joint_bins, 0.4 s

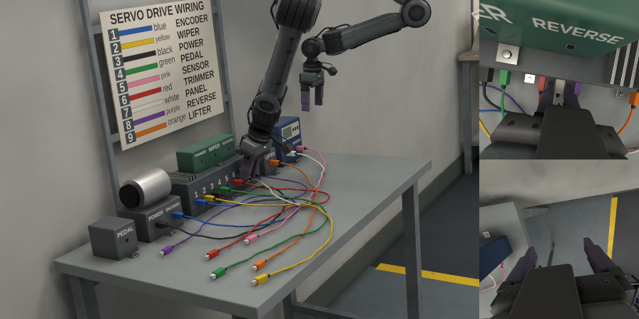R joints -39 4 -6 121 11 -76 13, 221 -238 957, 9 -2 -100, -29 -96 -1, 94. L joints 14 59 -77 95 -2 -27 67, 326 314 873, 40 -14 -91, -32 -95 0, 23. Torso joints 688. Base. Camera -197 2014 1411, 29 -92 -27, -96 -27 -11

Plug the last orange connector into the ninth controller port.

128 128 128 128 128 128 128 255 119 152 130 160 134 118 135 62 128 128 128 128
